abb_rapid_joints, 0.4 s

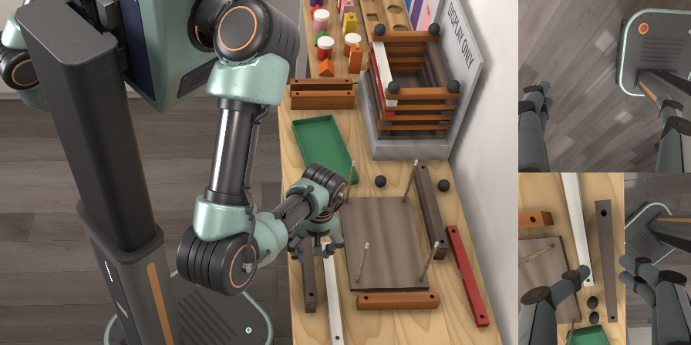R joints -46 24 121 17 -73 -125, 167 -313 915, 0 0 -100, -74 67 0, 36, tips 0 -27 146, 12 26 147, -12 26 147. L joints -41 8 68 13 -27 84, -2 301 706, 0 0 -100, 0 -100 0, 126, tips 0 75 145, 12 -74 147, -12 -74 147. Torso joints 945. Base. Camera -398 -762 2044, 43 47 -77, 75 -66 1
T_ROB_R: MoveAbsJ [-46.0,24.0,120.7,17.0,-72.8,-125.3], vmax, fine, tool0;
T_ROB_R: g_MoveTo 35.8;
T_ROB_R: Set_thumb [0.0,-27.2,145.6];
T_ROB_R: Set_index [11.5,25.7,146.8];
T_ROB_R: Set_middle [-11.5,25.7,146.8];
T_ROB_L: MoveAbsJ [-41.1,7.7,67.7,12.7,-27.0,83.7], vmax, fine, tool0;
T_ROB_L: g_MoveTo 126.1;
T_ROB_L: Set_thumb [0.0,75.1,145.4];
T_ROB_L: Set_index [11.5,-74.1,146.5];
T_ROB_L: Set_middle [-11.5,-74.1,146.5];
Set_torso [945.0];
Set_base [0.0,0.0,0.0];

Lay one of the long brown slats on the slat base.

T_ROB_R: MoveAbsJ [-49.2,26.1,119.7,17.9,-68.7,-126.1], vmax, fine, tool0;
T_ROB_R: g_MoveTo 36.2;
T_ROB_R: Set_thumb [0.0,-26.8,145.4];
T_ROB_R: Set_index [11.5,26.1,146.9];
T_ROB_R: Set_middle [-11.5,26.1,146.9];
Set_base [-0.1,0.3,0.0];
